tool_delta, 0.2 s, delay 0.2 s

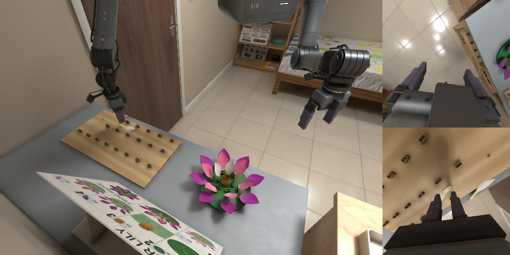R -340 555 682, 0 100 0, -54 0 84, 25. L 423 430 495, 0 100 0, -96 0 -27, 94. Base. Camera 1421, -1 67 74, 100 2 0

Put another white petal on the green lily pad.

R506509497500500579497 L500500500 B500500500
